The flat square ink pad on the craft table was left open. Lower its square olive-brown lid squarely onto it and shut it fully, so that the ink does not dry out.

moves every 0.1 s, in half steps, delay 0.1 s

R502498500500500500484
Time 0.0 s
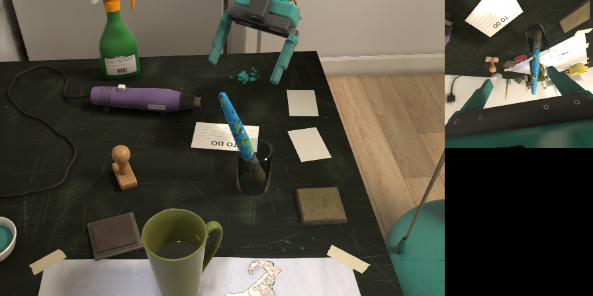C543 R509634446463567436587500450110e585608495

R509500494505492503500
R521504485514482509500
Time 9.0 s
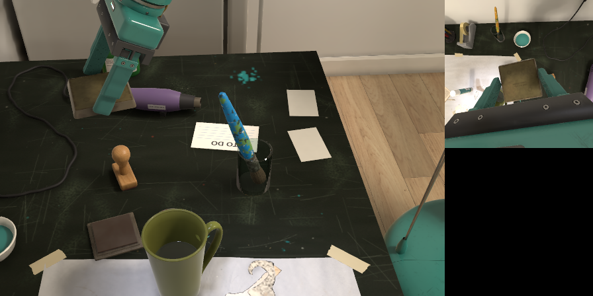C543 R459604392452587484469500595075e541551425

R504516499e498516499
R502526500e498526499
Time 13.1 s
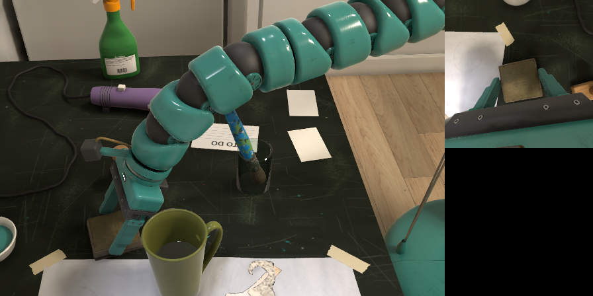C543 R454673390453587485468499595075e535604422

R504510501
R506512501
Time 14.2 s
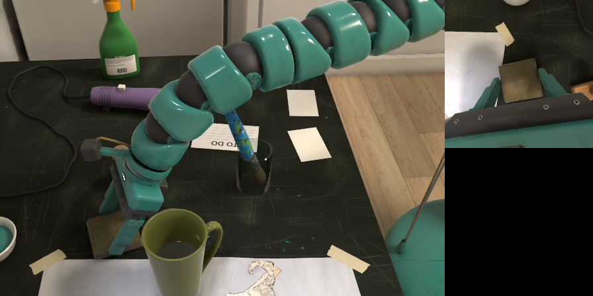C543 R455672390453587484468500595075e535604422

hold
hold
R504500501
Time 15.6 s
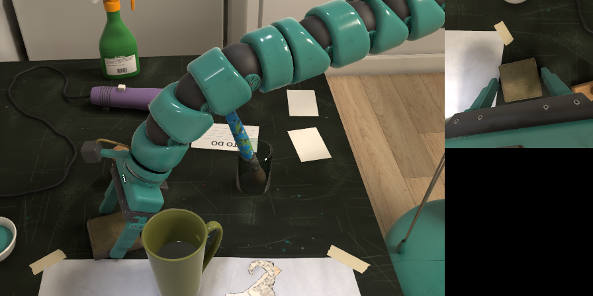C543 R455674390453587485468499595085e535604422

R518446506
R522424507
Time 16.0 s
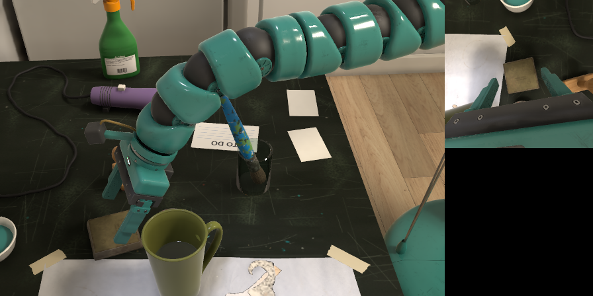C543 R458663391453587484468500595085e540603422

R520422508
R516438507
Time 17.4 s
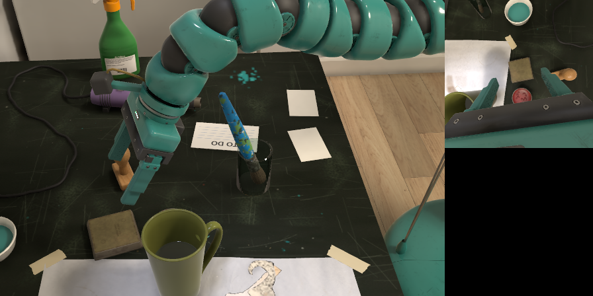C543 R462646393453587485468499595085e543599424

hold
hold
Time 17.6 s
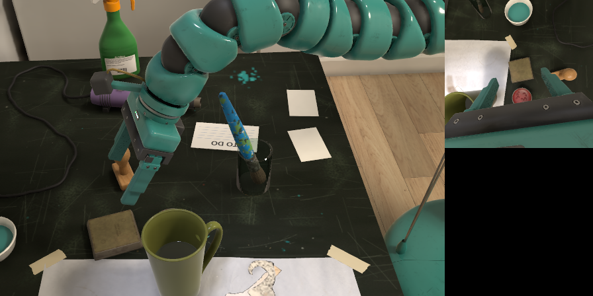C543 R462646393453587485468499595085e543599424

hold
hold
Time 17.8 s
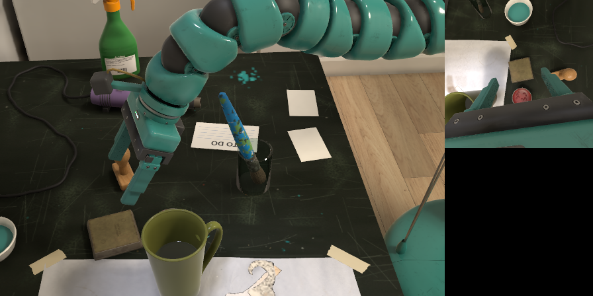C543 R462646393453587485468499595085e543599424

hold
hold
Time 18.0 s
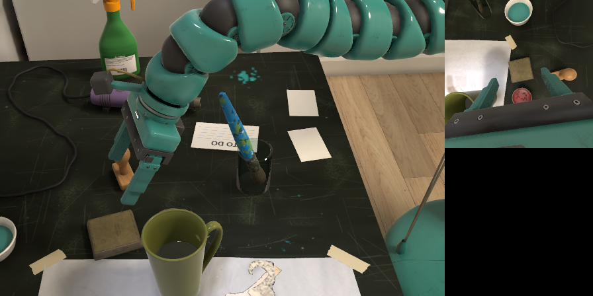C543 R462646393453587485468499595085e543599424

done
